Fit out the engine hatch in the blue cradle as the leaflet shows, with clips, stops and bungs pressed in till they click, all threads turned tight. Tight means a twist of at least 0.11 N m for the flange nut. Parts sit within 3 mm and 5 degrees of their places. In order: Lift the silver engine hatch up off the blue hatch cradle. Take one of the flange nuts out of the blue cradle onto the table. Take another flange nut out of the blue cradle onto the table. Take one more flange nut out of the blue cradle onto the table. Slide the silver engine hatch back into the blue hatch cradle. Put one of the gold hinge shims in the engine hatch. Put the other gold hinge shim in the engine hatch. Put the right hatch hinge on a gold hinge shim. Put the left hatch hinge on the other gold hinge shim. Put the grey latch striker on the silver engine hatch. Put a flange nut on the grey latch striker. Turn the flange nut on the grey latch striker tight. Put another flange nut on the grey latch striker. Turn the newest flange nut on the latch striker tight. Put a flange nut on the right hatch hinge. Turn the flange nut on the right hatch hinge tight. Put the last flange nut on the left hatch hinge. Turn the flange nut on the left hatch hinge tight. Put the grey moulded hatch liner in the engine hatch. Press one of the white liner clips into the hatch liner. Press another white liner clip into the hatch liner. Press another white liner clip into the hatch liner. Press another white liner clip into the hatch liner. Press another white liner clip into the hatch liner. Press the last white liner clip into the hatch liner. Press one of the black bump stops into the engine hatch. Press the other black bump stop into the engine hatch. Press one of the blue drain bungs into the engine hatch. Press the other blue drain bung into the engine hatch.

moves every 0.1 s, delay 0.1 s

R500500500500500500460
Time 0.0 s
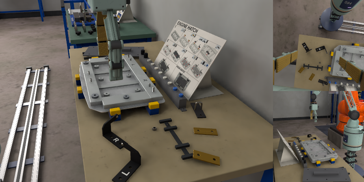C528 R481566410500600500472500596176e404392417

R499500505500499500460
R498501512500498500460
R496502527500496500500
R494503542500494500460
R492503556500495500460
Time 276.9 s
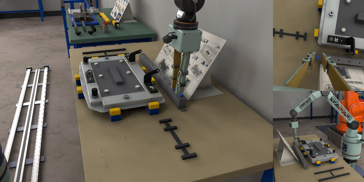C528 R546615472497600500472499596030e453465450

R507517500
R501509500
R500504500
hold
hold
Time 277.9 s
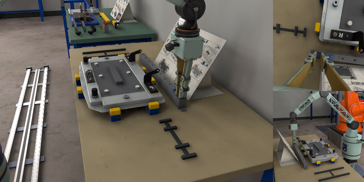C528 R548620472500600500472500596017e454466450

hold
R501493500
R499485500
R491475499
R480472498
R462477496
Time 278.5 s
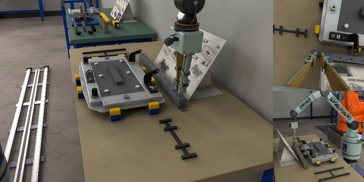C528 R545613472501600500472500596017e451463450

R447487494
R437495493
R434496493
R434498493
R436499493
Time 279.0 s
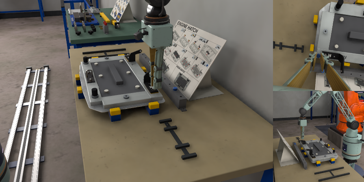C528 R513607468503600500472501596017e427443446

R443500494
R453501495
R469505497
R484508498
R495507499500500503500
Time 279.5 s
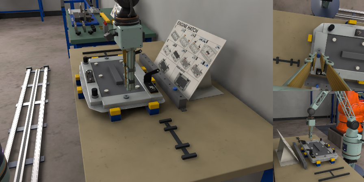C528 R493608466502600500472500596017e415435445

hold
hold
hold
hold
R495502499
R491504497
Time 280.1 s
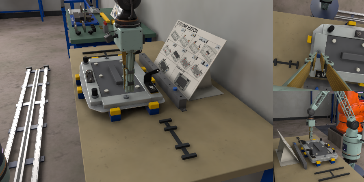C528 R492610466500600500472500596017e417436445

R492507498
R497508499
R500509500
R500508500
R500507500
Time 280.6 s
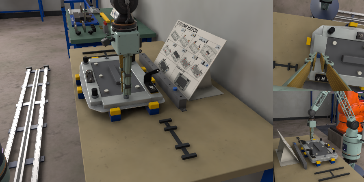C528 R490613465500600500472500596017e418437445

R500508500
R500511500
R500512500
hold
R500508500
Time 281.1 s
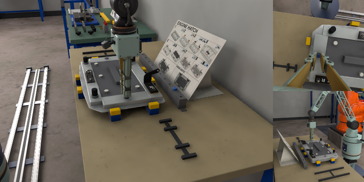C528 R490615465500600500472500596017e419438446

hold
hold
R500503500
R500499500
R500498500
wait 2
R500498500500500500512
hold
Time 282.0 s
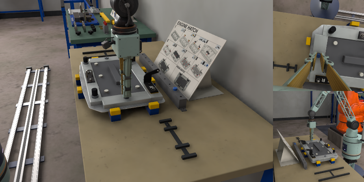C528 R490615465500600500472500596018e419438446

hold
hold
hold
hold
R500492500
R503484501
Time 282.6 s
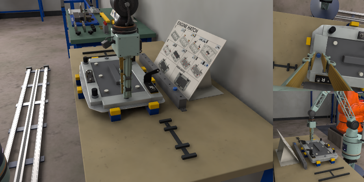C528 R490614465500600500472500596029e418437445

R518481507
R537487515
R554495522
R563499525
R568503526
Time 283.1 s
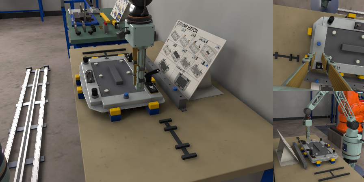C528 R509608473499600500472500596029e426443449

R568504527
R566506526
R560510525
R546519518
R529527512
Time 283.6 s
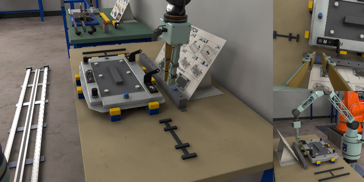C528 R538610484497600499472500596029e444458456

R514526505
R505519502
R500509500
hold
hold
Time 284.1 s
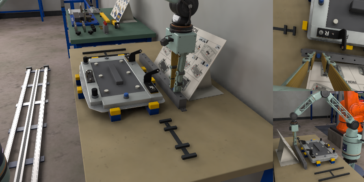C528 R543620486499600500472500596029e452467458

hold
R501500500500500500479
hold
hold
hold
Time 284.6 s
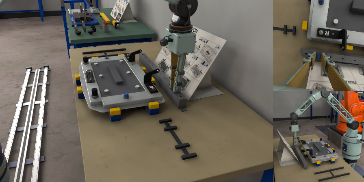C528 R543620486500600500472500596019e452466458

hold
hold
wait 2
R500492500
R500481501
R499462501
